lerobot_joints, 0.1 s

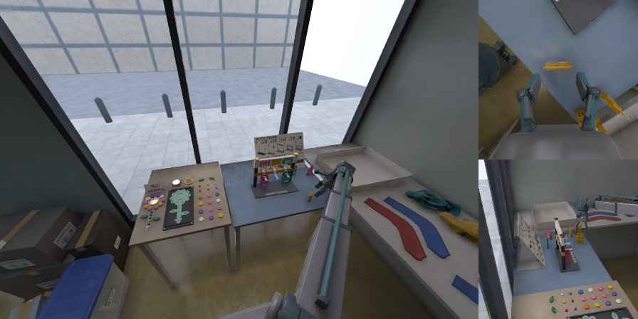R joints 47 87 146 146 22 -91 -101, 612 -482 60, 23 30 -93, 80 -60 0, 64. Torso joints 619. Base. Camera 40 151 823, 78 -18 -60, -22 -98 0
{"j1.pos": 47.1, "j2.pos": 87.1, "j3.pos": 145.6, "j4.pos": 145.6, "j5.pos": 21.6, "j6.pos": -91.0, "j7.pos": -100.5, "grip.pos": 67, "t1.pos": 618.7, "forward.pos": 0.0, "left.pos": 0.0, "turn_left.pos": 0.0}

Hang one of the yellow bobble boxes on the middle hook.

{"j1.pos": 46.3, "j2.pos": 85.0, "j3.pos": 145.8, "j4.pos": 145.8, "j5.pos": 21.7, "j6.pos": -88.8, "j7.pos": -100.5, "grip.pos": 67, "t1.pos": 618.7, "forward.pos": -0.2, "left.pos": 0.0, "turn_left.pos": 0.0}
